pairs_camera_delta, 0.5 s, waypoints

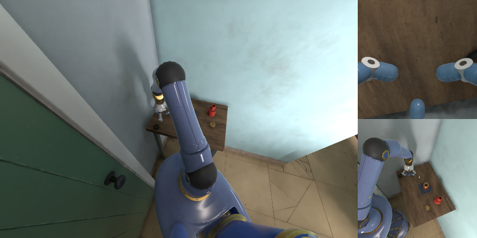R -124 -24 898, -1 59 81, -88 37 -28, 48, tips 0 -32 133, 28 16 133, -28 16 133. Base. Camera 1545, 0 -59 -81

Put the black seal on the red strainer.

position x=-42 y=+68 z=-45 rotation rx=-0.3 ry=+13.7 rz=+18.5 grip=+1 thumb thumb_x=+0 thumb_y=+0 thumb_z=+0 index index_x=+1 index_y=+0 index_z=+0 middle middle_x=-1 middle_y=+0 middle_z=+0
